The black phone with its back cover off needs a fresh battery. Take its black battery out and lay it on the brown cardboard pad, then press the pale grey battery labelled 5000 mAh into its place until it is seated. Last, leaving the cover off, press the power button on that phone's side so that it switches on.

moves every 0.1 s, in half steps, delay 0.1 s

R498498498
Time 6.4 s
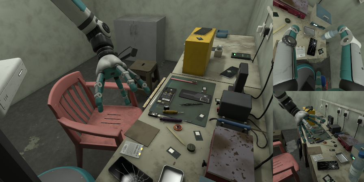C535 R483581354532563429407504462158t500410647i585472647m553573647r447573647l415472647e403463375

R498502498
R498514498e500516500
R500530498e500532500
R500542498e502544500
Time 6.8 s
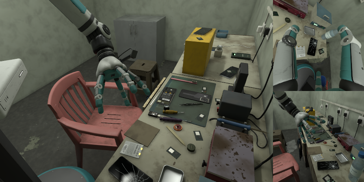C535 R483584354532563429407504462158t500410647i585472647m553573647r447573647l415472647e403464376

R498550498e506546502
R498550496e506546502
R498542498e502542500
R498538498e498540500
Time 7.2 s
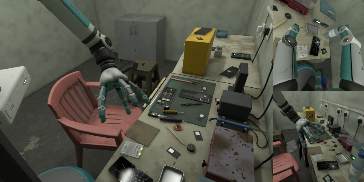C535 R483594354532563429407504462158t500410647i585472647m553573647r447573647l415472647e404474376

R498538498e500540500
R500538496e500540500
R500538498e500540500
R498538498e498540500
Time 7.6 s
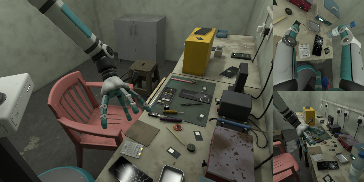C535 R484604354532563429407504462158t500410647i585472647m553573647r447573647l415472647e404485376

R498530498e494538498
R498516498e492526497
hold
hold
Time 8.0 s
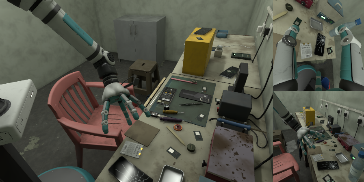C535 R483608354532563429407504462158t500410647i585472647m553573647r447573647l415472647e403491375

hold
hold
hold
R507500508502498498500t500503500i497501500m498497500r502497500l503501500
R515502519504498496500t500507500i493502500m496494500r504494500l507502500
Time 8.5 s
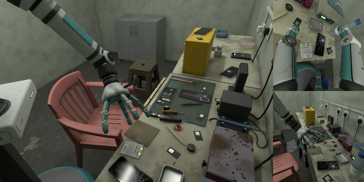C535 R483608355532563429408504462158t500410647i585472647m553573647r447573647l415472647e403491376

R522502531513510485500t500510500i491503500m495492500r505492500l509503500
R527502538522522472500t500510500i491503500m494492500r506492500l509503500
R529502540530532464500t500509500i491503500m494492500r506492500l509503500
R529500538535538459500t500506500i490503500m494492500r506492500l510503500
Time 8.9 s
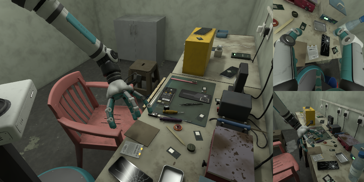C535 R488609361534566433406518470143t500421647i576475647m547564647r453564647l424475647e404492377

R527500538539542459500t500505500i490503500m494491500r506491500l510503500
R525500536539542459500t500505500i490503500m494491500r506491500l510503500
R524500534539544461500t500507500i490504500m493491500r507491500l510504500
R524498530540544463500t500507500i490504500m493491500r507491500l510504500
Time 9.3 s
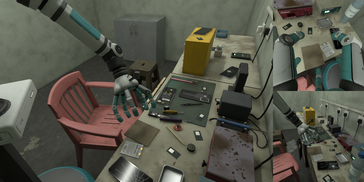C535 R495610371536574443415552513118t500430647i562480647m538552647r462552647l438480647e405493378

R524500528540546465500t500508500i489504500m493491500r507491500l511504500
R522500531540546467500t500508500i490503500m497496500r503496500l510503500
R520500531540548469500t500509500i496501500m497496500r503496500l504501500
R522500531540550469500t500509500i497501500m498497500r502497500l503501500
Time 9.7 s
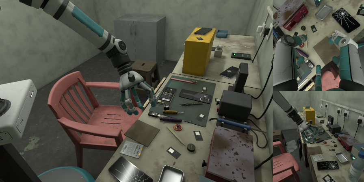C535 R500610378537579452438560551098t500438647i551484647m532544647r468544647l449484647e406493378

R522500529538550471500t500500499m499499500r501499500
R522498527538552471500t500508498i485505497m491488497r509488497l515505497
R520500527538552473500t500502500i499500500m499499500r501499500l501500500
R520500529536554475500i501500500m500499500r500499500l499500500
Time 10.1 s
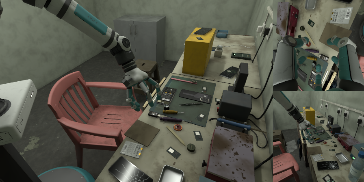C535 R505610386539584462483547587080t500448646i543486646m527537646r473537646l457486646e408495379

R520500529537554477500t500501501i506498501m503504501r497504501l494498501
R520500527537554479500
R520500525535556480500m501502500r499502500
R520500527535558482500
